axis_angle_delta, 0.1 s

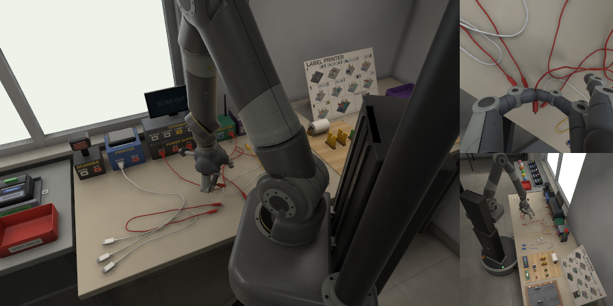R 319 -251 86, -2 -13 -99, -8 -99 13, 0, tips 0 -12 158, 30 99 175, 0 7 161, -30 99 174. Base. Camera 72 447 816, 20 -75 -63, -97 -24 -2

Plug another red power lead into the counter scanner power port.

position: 3.9 3.0 1.5; rotation: 0.04 0.00 1.00 14.0; thumb: 0.0 0.6 -0.3; index: 0.0 -0.3 0.1; middle: 0.0 -1.0 -0.6; ring: 0.0 -0.3 0.1
base: 0.0 0.0 0.0
